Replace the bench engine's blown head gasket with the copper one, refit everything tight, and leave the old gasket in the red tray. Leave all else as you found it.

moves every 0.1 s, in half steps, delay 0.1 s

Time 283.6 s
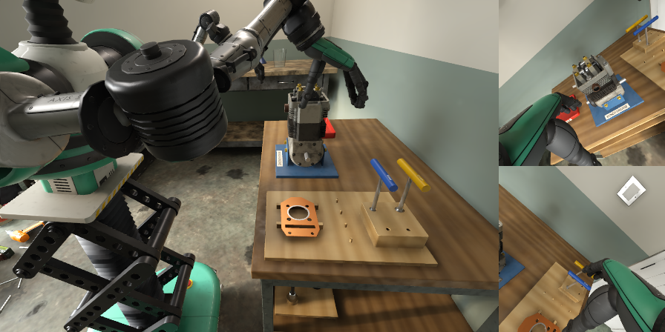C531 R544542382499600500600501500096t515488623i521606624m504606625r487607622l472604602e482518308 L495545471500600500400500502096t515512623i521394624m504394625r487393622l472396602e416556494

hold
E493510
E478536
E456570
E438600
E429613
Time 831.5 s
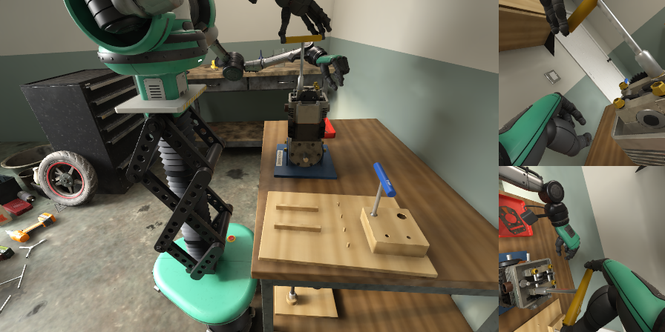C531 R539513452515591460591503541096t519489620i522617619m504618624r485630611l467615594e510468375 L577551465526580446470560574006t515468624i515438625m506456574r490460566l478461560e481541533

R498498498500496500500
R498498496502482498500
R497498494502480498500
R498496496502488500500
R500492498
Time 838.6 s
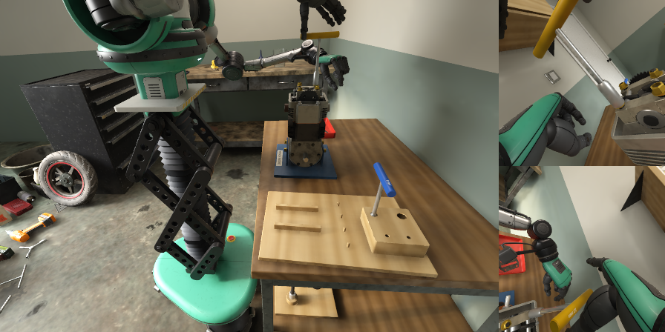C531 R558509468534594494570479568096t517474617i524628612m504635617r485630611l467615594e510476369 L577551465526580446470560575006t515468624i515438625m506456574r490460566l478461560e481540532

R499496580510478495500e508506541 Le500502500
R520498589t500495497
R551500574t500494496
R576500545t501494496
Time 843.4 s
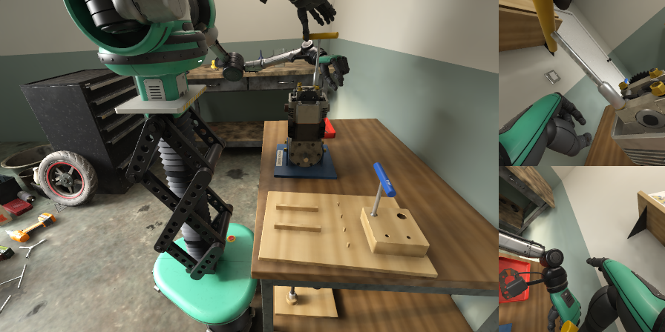C531 R560511488537593504560473575096t506470613i524628612m504635617r485630611l467615594e512479385 L577551465525580446470560574006t515468624i515438625m506456574r490460566l478461560e481542533

R589498480t498501500
R576500447t505500502
R547500419t507500502e501504442
R514500410t500501501e497502420
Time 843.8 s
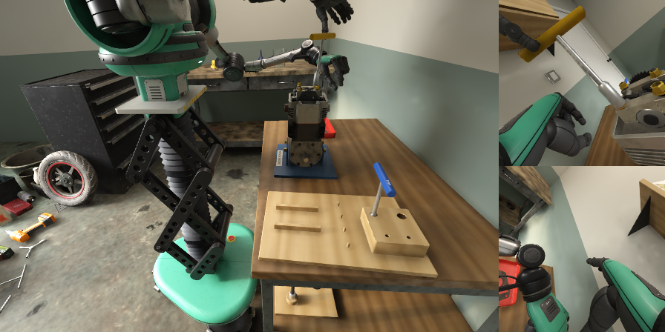C531 R574511486537593504560473575096t505471613i524628612m504635617r485630611l467615594e512481385 L577551465526580446470560574006t515468624i515438625m506456574r490460566l478461560e481541533

R472498414t493501499e490496407
R440504433t494501499
R419498467t496500499
R410500502t501499499
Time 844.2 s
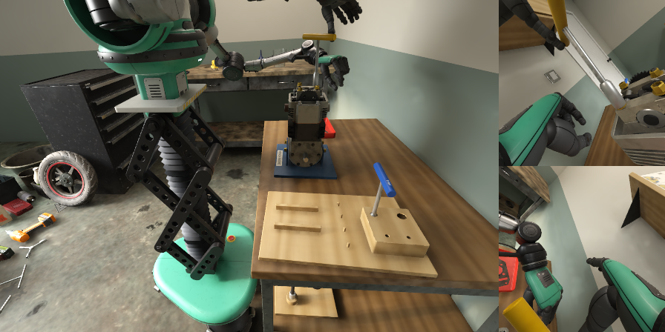C531 R570511469538593505560472575096t503473614i524628612m504635617r485630611l467615594e510481366 L577551465526580446470560574006t515468624i515438625m506456574r490460566l478461560e481540532

R419498541t503498499
R440500570
R476500589t504498500e513492579
R512500589t504498500e510492587
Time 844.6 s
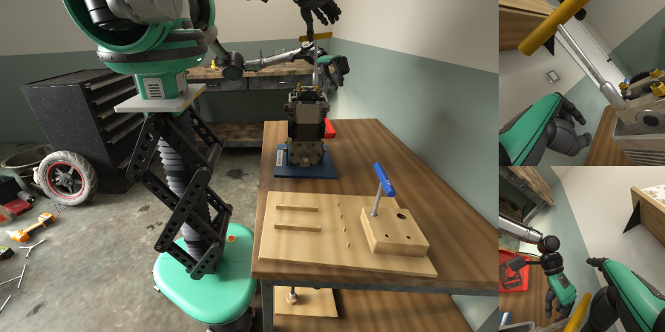C531 R555511477537593505560472575096t504471613i524628612m504635617r485630611l467615594e512480374 L577551465526580446470560574006t515468624i515438625m506456574r490460566l478461560e481540532

R549500572t502499500e505496580
R573500548t497500500e502502566
R589498510t496501500e499504532
R586500474t495501499
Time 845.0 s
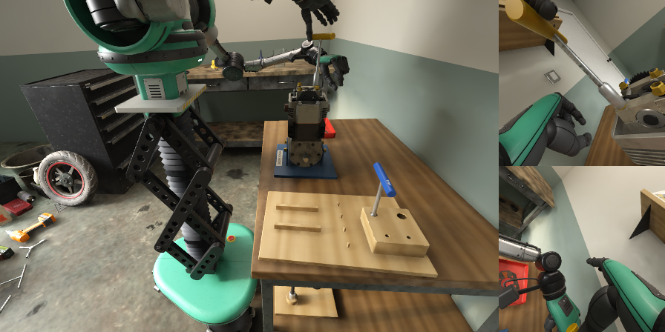C531 R563511490537593504560473575096t506470613i524628612m504635617r485630611l467615594e512480385 L577551465526580446470560574006t515468624i515438625m506456574r490460566l478461560e481541533

R569498438t493500497
R541502416t498500499
R502500407t505500501
R468498417t509500503
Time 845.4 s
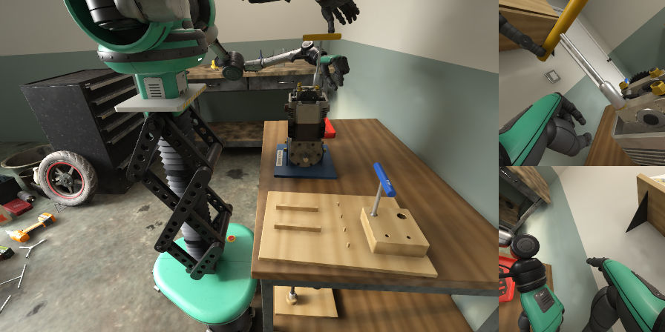C531 R577512478537593505560472575096t501471612i524628612m504635617r485630611l467615594e512482376 L577551465526580446470560574006t515468624i515438625m506456574r490460566l478461560e481540532

R448498440t506501503e487494425
R447500467t499502501
R457500488t490499496
R472496497t491496494
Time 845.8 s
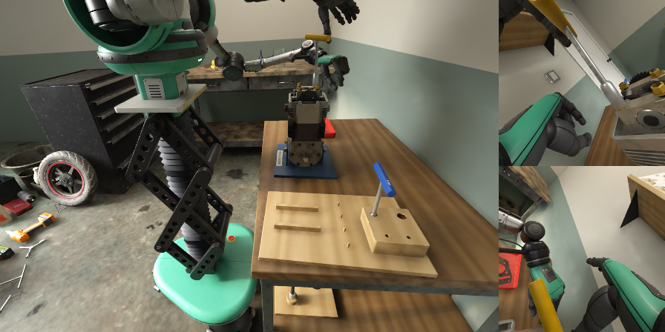C531 R569512468538593505560472575096t507475617i524628612m504635617r485630611l467615594e510482366 L577551465525580446470560574006t515468624i515438625m506456574r490460566l478461560e481541532

R488484495t500494496
R499468494t509493498
R503458494t511493499
R498460496498494502500t505495498
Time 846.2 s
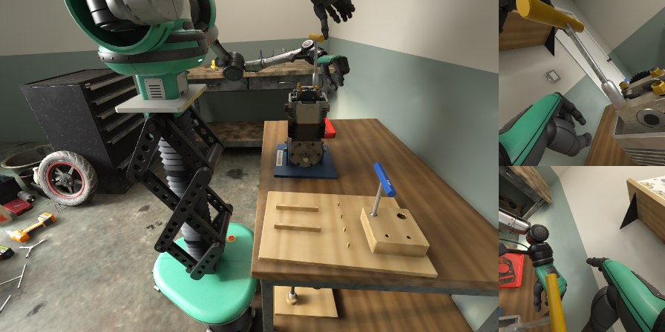C531 R567508466537593505560472575096t503472614i524628612m504635617r485630611l467615594e510480364 L577551465526580446470560574006t515468624i515438625m506456574r490460566l478461560e481541533

R492476497493476507500t498498498
R490490495489456509500t499500500
R485500491487442513500t505500501
R485500489487436513500t507501502
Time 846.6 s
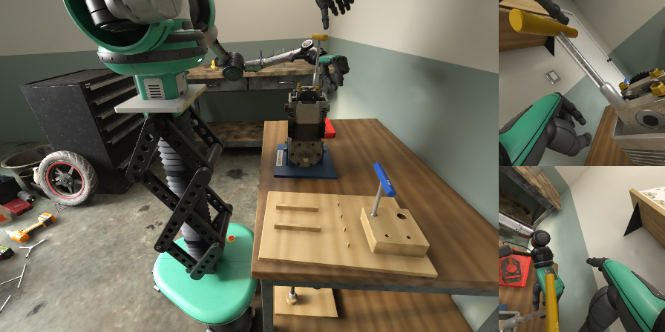C531 R564504466532595507544479587096t506469612i524628612m504635617r485630611l467615594e509479363 L577551465526580446470560574006t515468624i515438625m506456574r490460566l478461560e481541533

R483500491487434513500t506501502
R481500494487434513500
R480500496485434515500
R482502496485434515500
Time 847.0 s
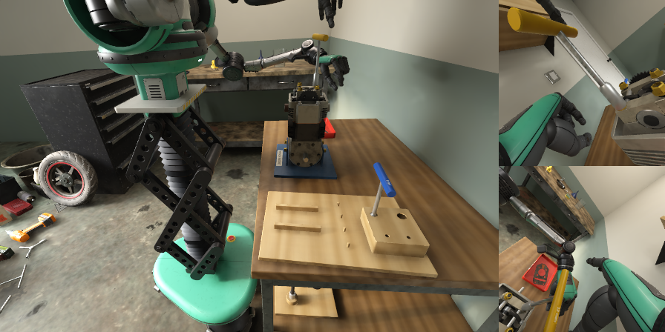C531 R560504464519598510503489599096t513472616i524628612m504635617r485630611l467615594e511483369 L577551465526580446470560574006t515468624i515438625m506456574r490460566l478461560e481541533

R482502496485434513500
R483502493487434513500
R481506494485434513500e500476584
R482516496485440513500e496468585
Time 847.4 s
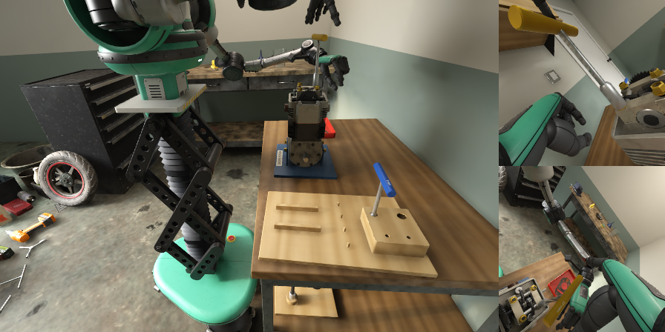C531 R557504463507599507464496593096t513472616i524628612m504635617r485630611l467615594e512483379 L577551465526580446470560574006t515468624i515438625m506456574r490460566l478461560e481541533

R488532497489456509500e493478561
R494548499494474505500e497494528
R498552496e502506502
R500544496e503508492
